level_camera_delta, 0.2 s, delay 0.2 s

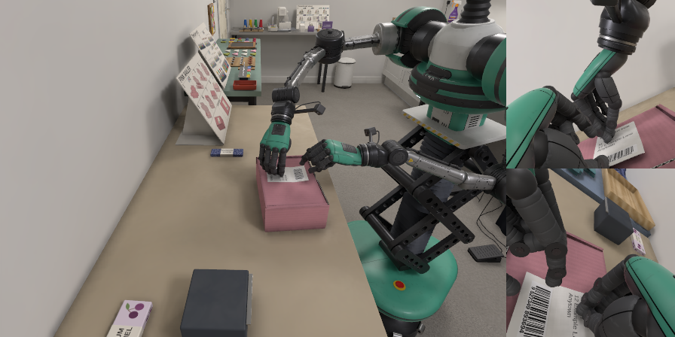R 74 468 701, -3 99 -14, -26 -15 -95, 0, tips 14 48 120, 22 49 125, 3 48 123, -13 51 122, -28 53 110. L 153 444 698, -71 69 13, 70 71 10, 13, tips 16 -27 125, 15 -65 126, 7 -43 74, -10 -40 66, -21 -39 59. Base. Camera 560, 0 55 84, 100 0 0

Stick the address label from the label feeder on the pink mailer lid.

R499509502501500500500t504520490i498486494m501495498r500501499l500501500 L517498497500500500498t500499500i500500500m500500500r500500500l500500500 B500500500
